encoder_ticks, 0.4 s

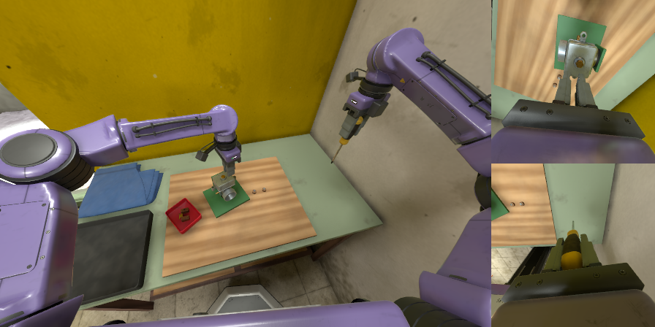R joints 114 57 88 82 -23 -143 -115, 528 -359 328, 0 0 -100, 31 -95 0, 30. L joints 112 18 71 86 -39 -97 31, 514 30 186, 0 0 -100, 88 48 0, 14. Torso joints 686. Base. Camera 129 -4 641, 67 -5 -74, -7 -100 0
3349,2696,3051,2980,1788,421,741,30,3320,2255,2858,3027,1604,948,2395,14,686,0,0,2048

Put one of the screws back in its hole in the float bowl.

3350,2695,3050,2979,1790,419,742,0,3252,2051,2858,2823,1598,968,2393,14,686,0,0,2048
